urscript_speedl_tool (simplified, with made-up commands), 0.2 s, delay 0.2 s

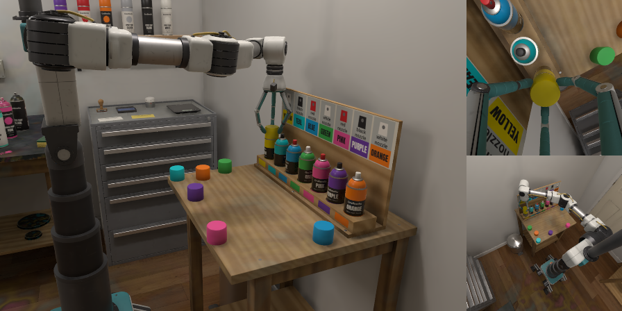R 146 361 1317, 0 100 0, -79 0 61, 46, tips 0 -29 198, 27 15 199, -24 16 199. Base. Camera 1364, 0 33 94, 100 -1 0

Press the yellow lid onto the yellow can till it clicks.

speedl(in_tool([0.000, 0.000, 0.000, 0.00, 0.00, 0.00]), a=5)
rq_move(179)
set_thumb([0.000, -0.011, 0.001])
set_index([0.011, 0.005, 0.001])
set_middle([-0.010, 0.005, 0.001])
set_base([0.000, 0.000, 0.00])
